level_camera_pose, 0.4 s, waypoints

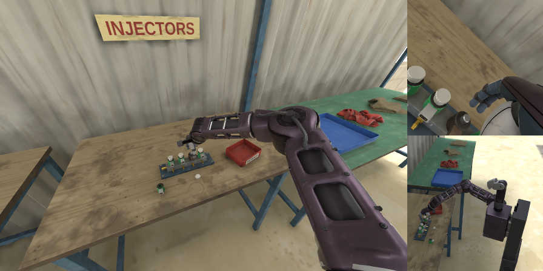R -54 442 485, 0 100 -1, -37 1 93, 51, tips 13 8 104, 20 70 106, 5 71 105, -8 34 55, -18 33 50. Base. Camera 1389, 0 59 81, 100 0 0
R487610371500600499463501593051t500500500i500500500m500500500r500500500l500500500 B500500500

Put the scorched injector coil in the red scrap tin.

R486619373500600500464500593051m500501500r500500499
